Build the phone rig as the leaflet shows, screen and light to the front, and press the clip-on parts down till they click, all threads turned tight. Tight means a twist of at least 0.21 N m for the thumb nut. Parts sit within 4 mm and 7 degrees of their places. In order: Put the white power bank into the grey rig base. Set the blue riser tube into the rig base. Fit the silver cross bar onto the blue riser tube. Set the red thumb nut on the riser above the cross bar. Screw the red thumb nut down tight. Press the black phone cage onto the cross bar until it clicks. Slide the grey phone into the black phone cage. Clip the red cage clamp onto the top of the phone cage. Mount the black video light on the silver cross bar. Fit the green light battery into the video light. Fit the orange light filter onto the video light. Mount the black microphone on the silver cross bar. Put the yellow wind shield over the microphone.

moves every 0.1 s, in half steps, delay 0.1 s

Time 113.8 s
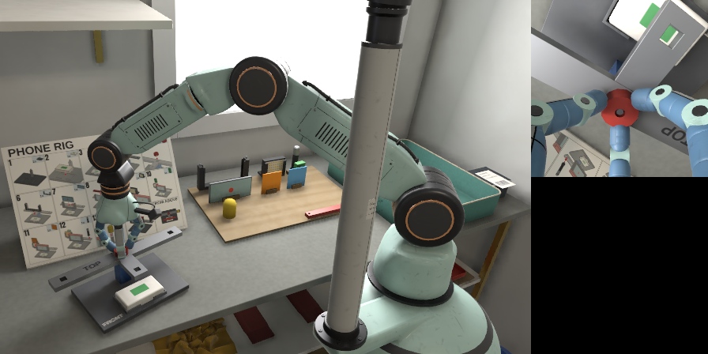C529 R429671456500600500418500442025t500480646i518509646m483510646e502561444

R498498500500602502500
R498498501500604500500
R498500501500604500500
R498498500500602502500
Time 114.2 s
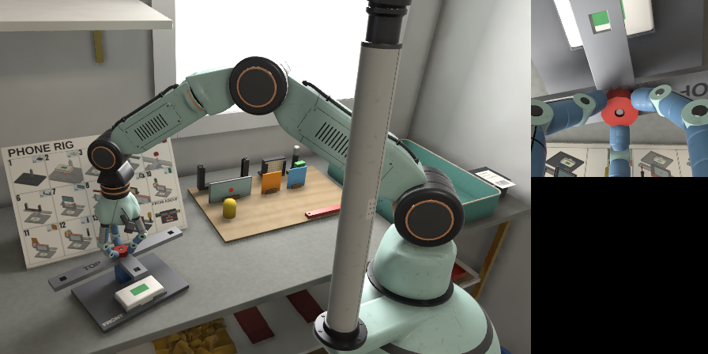C529 R429671456500600500401500516024t500480646i519508646m483510646e502561444

R500498500500604502500i479496490m517487490
R500498500500604500500
R500500500500500500500i477500490m514483490
Ri476502490m513480490
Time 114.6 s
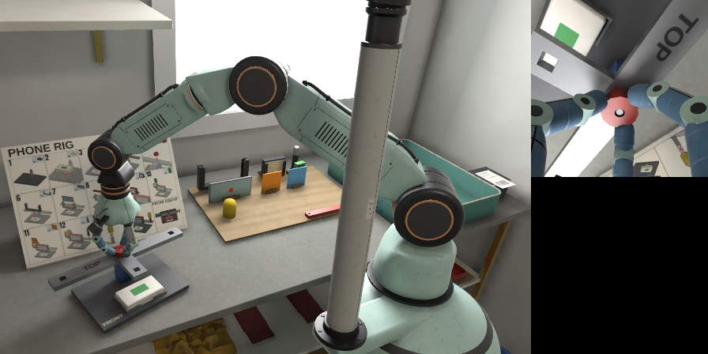C529 R429671456500600500433500574025t500480646i520505645m486515646e502561444

hold
hold
Ri479501491
hold
R501500502500508500500
